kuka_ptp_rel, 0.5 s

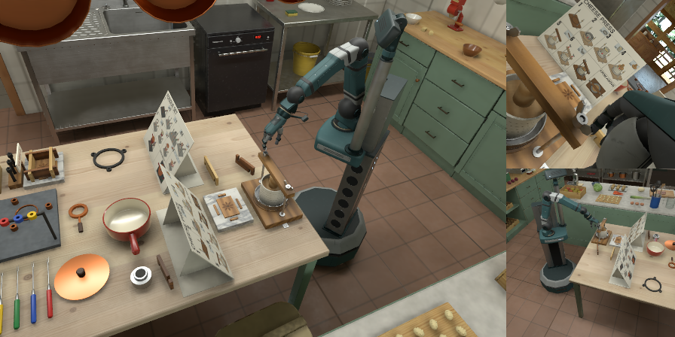R joints -69 8 111 24 0, 233 498 222, 1 1 -100, 35 94 1, 34, tips 15 14 124, 15 82 125, 6 44 74. Torso joints 551. Base. Camera -289 1610 1201, 35 -65 -68, -84 -54 8

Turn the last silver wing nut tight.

PTP_REL {A1 -3.93, A2 1.52, A3 -1.62, A4 -0.10, A5 0.15}
GRIP(31.0)
SET_index({index_x -0.2, index_y -2.7, index_z 0.0})
